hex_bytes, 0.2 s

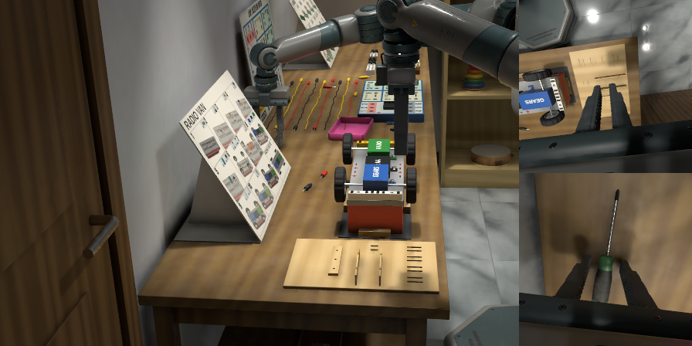R -12 740 2172, 0 100 0, 97 0 -23, 53. L 239 491 1371, 0 100 0, -17 0 -99, 15. Base. Camera 760, -2 36 93, 100 6 0

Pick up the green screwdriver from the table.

800800800800800800964800800800800800800E27800800800
